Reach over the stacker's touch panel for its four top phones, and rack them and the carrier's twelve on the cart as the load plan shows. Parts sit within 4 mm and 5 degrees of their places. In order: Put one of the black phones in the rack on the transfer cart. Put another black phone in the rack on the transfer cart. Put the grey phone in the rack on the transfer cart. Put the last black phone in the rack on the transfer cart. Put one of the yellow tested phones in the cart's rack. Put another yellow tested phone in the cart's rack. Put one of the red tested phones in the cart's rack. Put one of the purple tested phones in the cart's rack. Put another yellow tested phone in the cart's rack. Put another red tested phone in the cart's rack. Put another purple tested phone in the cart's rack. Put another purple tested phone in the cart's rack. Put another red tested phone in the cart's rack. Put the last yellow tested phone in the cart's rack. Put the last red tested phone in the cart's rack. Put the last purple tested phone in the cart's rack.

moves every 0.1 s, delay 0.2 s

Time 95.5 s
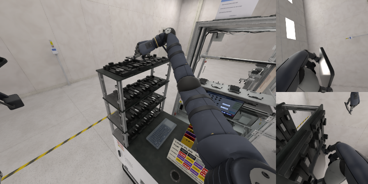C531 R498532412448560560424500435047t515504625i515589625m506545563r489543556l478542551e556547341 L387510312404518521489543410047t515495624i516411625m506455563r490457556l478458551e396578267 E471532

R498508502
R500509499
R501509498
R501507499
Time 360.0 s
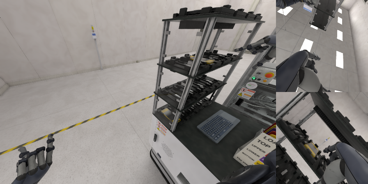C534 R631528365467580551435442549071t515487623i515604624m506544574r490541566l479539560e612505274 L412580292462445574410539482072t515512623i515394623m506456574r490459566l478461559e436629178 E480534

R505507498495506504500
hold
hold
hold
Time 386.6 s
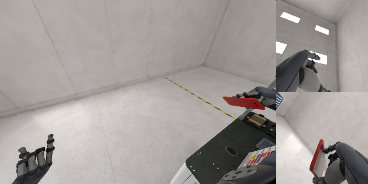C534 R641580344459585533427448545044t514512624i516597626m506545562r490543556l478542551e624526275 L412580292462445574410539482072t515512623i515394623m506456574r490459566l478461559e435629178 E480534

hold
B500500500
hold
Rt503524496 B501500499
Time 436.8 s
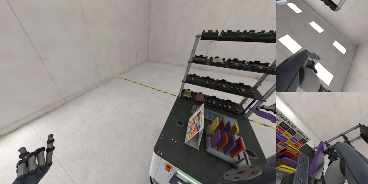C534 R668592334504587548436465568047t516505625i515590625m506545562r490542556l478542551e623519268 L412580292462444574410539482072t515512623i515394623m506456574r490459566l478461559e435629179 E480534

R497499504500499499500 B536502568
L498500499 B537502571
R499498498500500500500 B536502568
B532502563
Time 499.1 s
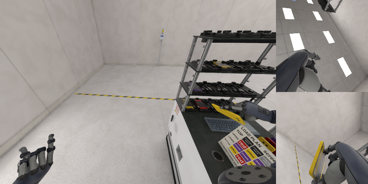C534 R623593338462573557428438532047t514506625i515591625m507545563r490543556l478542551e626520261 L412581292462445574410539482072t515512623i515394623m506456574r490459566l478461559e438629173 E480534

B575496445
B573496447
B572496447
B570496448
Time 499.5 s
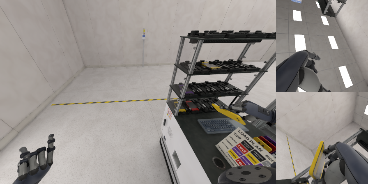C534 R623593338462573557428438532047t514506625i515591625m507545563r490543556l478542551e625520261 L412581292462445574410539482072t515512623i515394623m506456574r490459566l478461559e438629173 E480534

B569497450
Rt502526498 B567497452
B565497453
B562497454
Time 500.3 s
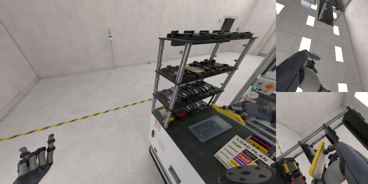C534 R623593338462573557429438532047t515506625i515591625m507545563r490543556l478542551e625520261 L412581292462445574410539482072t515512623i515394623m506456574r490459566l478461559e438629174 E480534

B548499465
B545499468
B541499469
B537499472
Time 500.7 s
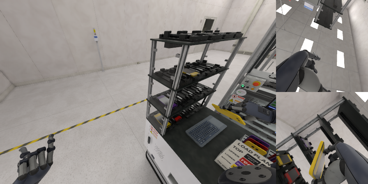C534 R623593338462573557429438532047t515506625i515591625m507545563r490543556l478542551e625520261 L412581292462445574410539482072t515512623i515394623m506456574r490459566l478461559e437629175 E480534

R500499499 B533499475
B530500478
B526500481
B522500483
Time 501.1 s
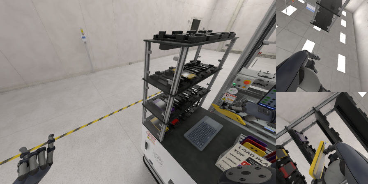C534 R623593338462573557429438532047t515506625i515591625m507545563r490543556l478542551e625520261 L412581292462445574410539482072t515512623i515394623m506456574r490459566l478461559e437629176 E480534

R499499500 L499500498 B518500485
B515500488
B510500491
B506500494
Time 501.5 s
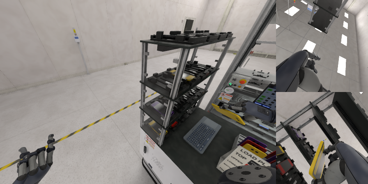C534 R623593339462573557429438532047t515506625i515591625m507545563r490543556l478542551e625520261 L412581291461445574410539482072t515512623i515394623m506456574r490459566l478461559e436629177 E480534

hold
hold
L500499499
hold
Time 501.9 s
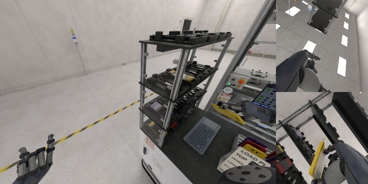C534 R623593339462573557429438532047t515506625i515591625m507545563r490543556l478542551e625520262 L412581291462445574410539482072t515512623i515394623m506456574r490459566l478461559e436629178 E480534

hold
hold
hold
hold
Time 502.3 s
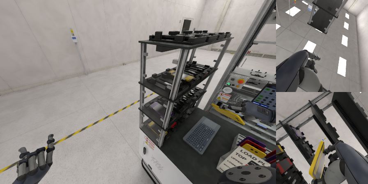C534 R623593339462573557429438532047t515506625i515591625m507545563r490543556l478542551e625520262 L412581292462445574410539482072t515512623i515394623m506456574r490459566l478461559e436629178 E480534

hold
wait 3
B505500503
B513500508
B517500511
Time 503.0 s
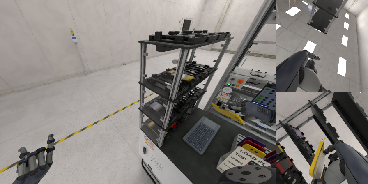C534 R623593339462573557429438532047t515506625i515591625m507545563r490543556l478542551e625520262 L412581292462445574410539482072t515512623i515394623m506456574r490459566l478461559e436629178 E480534

B511500509
hold
hold
hold
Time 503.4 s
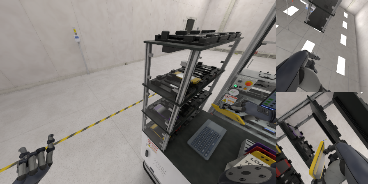C535 R623594338462573557428438532047t515506625i515591625m507545563r490543556l478542551e626520260 L412581291461445574410539482072t515512623i515394623m506456574r490459566l478461559e436629176 E480534

hold
hold
hold
hold
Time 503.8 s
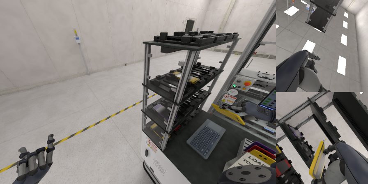C534 R623593339462573557429438532047t515506625i515591625m507545563r490543556l478542551e624520263 L412580292462445574410539482072t515512623i515394623m506456574r490459566l478461559e435629179 E480534

hold
hold
hold
R507500497504497497500
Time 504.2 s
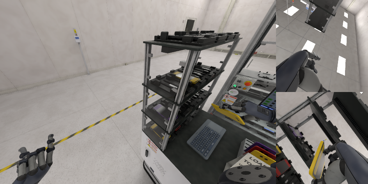C534 R623593339462573557429438532047t515506625i515591625m507545563r490543556l478542551e625520262 L412581292462445574410539482072t515512623i515394623m506456574r490459566l478461559e436629178 E480534

R514500492508494493500
R519500489511492491500
R519500490512491490500
R513501496511489489500
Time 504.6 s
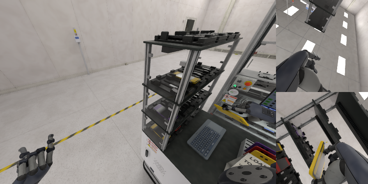C534 R627593336464571561423441523047t515506625i515591625m507545563r490543556l478542551e626522262 L412581292462445574410539482072t515512623i515394623m506456574r490459566l478461559e436629178 E480534

R506501503511488489500
R499502510510487490500
R495502515510487490500
R493503517509487489500
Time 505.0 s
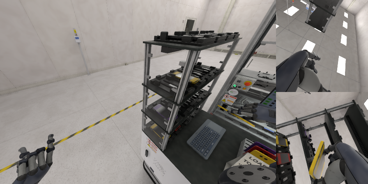C534 R632594336464565566413452500047t515506625i515591625m507545563r490543556l478542551e627526263 L412581292462445574410539482072t515512623i515394623m506456574r490459566l478461559e436629178 E480534

R494503519509487489500
R494503522509487489500
R494505524509488489500
R494506527508488488500
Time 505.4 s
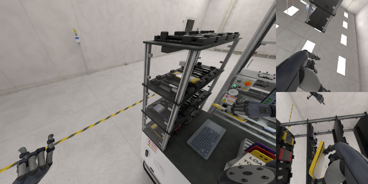C534 R629595344461562568408467476047t515506625i515591625m507545563r490543556l478542551e628531268 L412581292462445574410539482072t515512623i515394623m506456574r490459566l478461559e436629178 E480534

R494507530509488487500
R491507535509489488500
R486507539508491489500
R479506541505494492500
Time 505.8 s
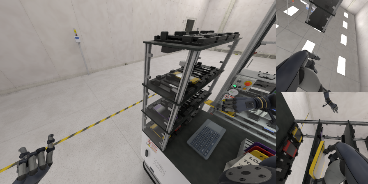C534 R626598356459561568411488457047t515506625i515591625m507545563r490543556l478542551e628540275 L412581292462445574410539482072t515512623i515394623m506456574r490459566l478461559e436629178 E480534

R474504541503497496500
R470502540t500526497i502475499
R470502538
R472501535
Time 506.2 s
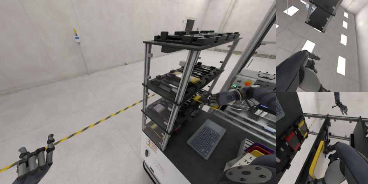C534 R617601374459560569414500449047t515506625i515591625m507545563r490543556l478542551e627555284 L412581292462445574410539482072t515512623i515394623m506456574r490459566l478461559e436629178 E480534

R474500532
R477499528
R480500523
R488499514
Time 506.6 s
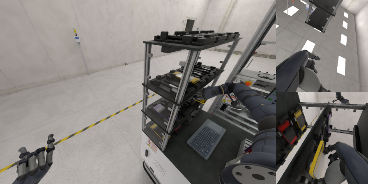C534 R605602389459560569414499449047t515506624i516591626m507545563r490543556l478542551e620568296 L412581292462445574410539482072t515512623i515394623m506456574r490459566l478461559e436629178 E480534

hold
hold
hold
hold
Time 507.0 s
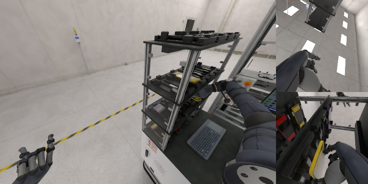C534 R601602394459560569414500449047t515506624i516591626m507545563r490543556l478542551e615571303 L412581292461445574410539482072t515512623i515394623m506456574r490459566l478461559e436629178 E480534

hold
hold
hold
hold
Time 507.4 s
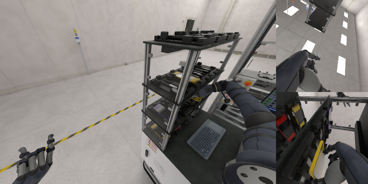C534 R601602394459560569414500449047t515506624i516591626m507545563r490543556l478542551e615571303 L412581292462445574410539482072t515512623i515394623m506456574r490459566l478461559e436629178 E480534

hold
R494504505t501525498
R489508510501501501500
R489508510
R494507506t502526497i500474498
R498508502
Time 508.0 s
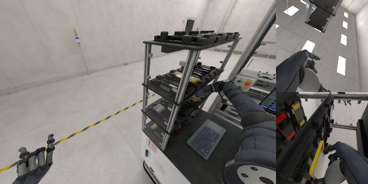C534 R599604396459559570413499450047t515506625i516591626m507545563r490543556l478542551e613572304 L412581292462445574410539482072t515512623i515394623m506456574r490459566l478461559e436629178 E480534

R500509500
R500509499t501525498i501474499
R500507500
R500504500
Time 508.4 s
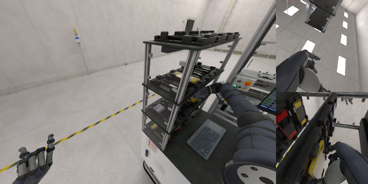C534 R598608398459559570413499450047t516506625i515591625m507545563r490543556l478542551e611574306 L412581292462445574410539482072t515512623i515394623m506456574r490459566l478461559e436629178 E480534

hold
hold
hold
hold
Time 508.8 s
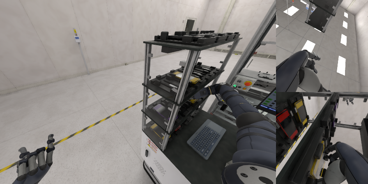C534 R598609398460559570413500450047t515506625i515591625m507545563r490543556l478542551e611574306 L412581292462445574410539482072t515512623i515394623m506456574r490459566l478461559e436629178 E480534

hold
hold
hold
hold
hold
hold
hold
Rt501526498i502474499
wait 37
Rt501519499i501480500
Rt500506500i500493500
Rt500499500i500501500
Rt500498500i500502500
Rt500497500i500503500
Rt500496500i500504500
Rt501485499i500511499m500499505r500498504l500499501
Rt501481497m500499506r500499503l501498506
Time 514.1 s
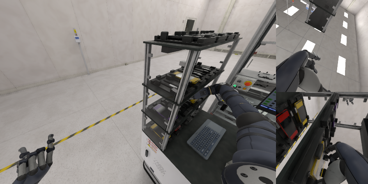C534 R598609397459559570413499450051t514503625i515595625m507545563r490543556l478542551e611574306 L412581292462445574410539482072t515512623i515394623m506456574r490459566l478461559e436629178 E480534

Rt502483495m500500507r500498507l500499504
R500500500t503489496m500500506r500500504l500499503
Rt503493497i500501500m500500505r500500504l500500502
Rt503497499m500499504r500500502
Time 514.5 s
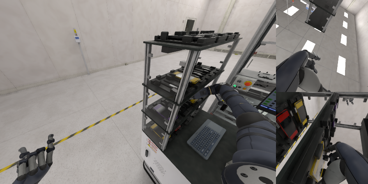C534 R598609398459559570413500450075t514485622i515605624m507544569r490541561l478540556e611574306 L412581292462445574410539482072t515512623i515394623m506456574r490459566l478461559e436629178 E480534

Rt502501500r500500502
Rt503504501r500500502l500500502
Rt502506502r500500502
Rt500508503r500499501
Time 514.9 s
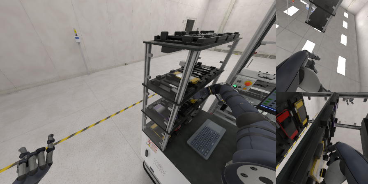C534 R598609398460559570413500450078t517481620i515605624m507543574r490541564l478540557e611574306 L412581292462445574410539482072t515512623i515394623m506456574r490459566l478461559e436629178 E480534

Rt499508503r500499501l501500501
Rt502506502
Rt501504501l501499501
Rt503502501
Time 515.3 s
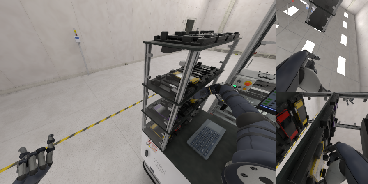C534 R598609398460559570413500450071t516488623i515605624m507543574r490540566l478540559e611574306 L412581292462445574410539482072t515512623i515394623m506456574r490459566l478461559e436629178 E480534

Rt500501500
Rt502500500
Rt501500500
hold
Rt502499499
Rt504499499
Rt504500499
Rt502500500
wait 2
Rt502500500
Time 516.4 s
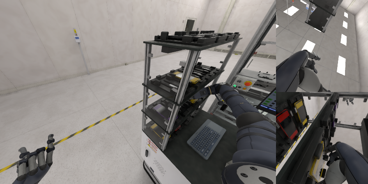C534 R598609398460559570413500450067t517492623i515605624m507543574r490540566l479539560e611574306 L412581292462445574410539482072t515512623i515394623m506456574r490459566l478461559e436629178 E480534

Rt504500500
Rt503500500
Rt502500500
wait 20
R500500500
hold
R501498499
R505489494
R512480486
